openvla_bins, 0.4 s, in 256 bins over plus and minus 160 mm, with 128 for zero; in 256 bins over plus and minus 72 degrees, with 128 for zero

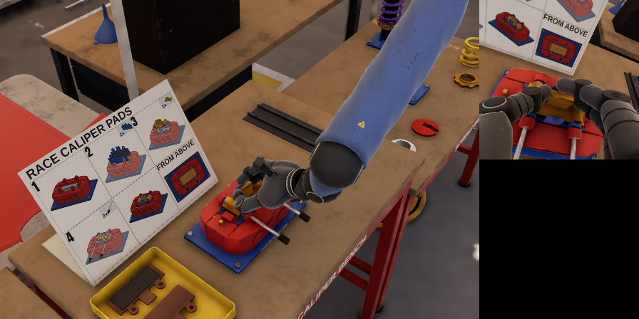R 12 62 1214, -55 7 83, 51 -76 40, 18, tips 0 -22 175, 15 6 171, -15 32 179. Base. Camera 1000, -2 -73 -68

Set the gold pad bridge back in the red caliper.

129 133 133 128 128 128 5 128 128 128 128 128 128 128 128 128 128 128 128
